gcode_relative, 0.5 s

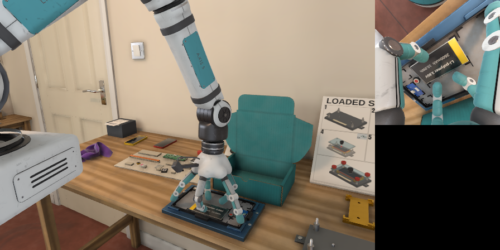R 414 -286 33, -11 3 -99, 97 -23 -11, 54, tips 0 -35 137, 99 -32 140, 21 28 136, -21 28 136, -98 -32 140. Base. Camera -210 -449 442, 91 32 -27, 32 -95 -4

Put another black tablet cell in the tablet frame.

G91 G1 X0.1 Y-0.5 Z1.5 A0.0 B0.0 C0.0 S56.1
M100 (thumb) 0.0 -0.7 1.7
M100 (index) 7.7 -2.8 -6.9
M100 (middle) 0.1 1.0 0.9
M100 (little) -9.0 -2.1 -6.3
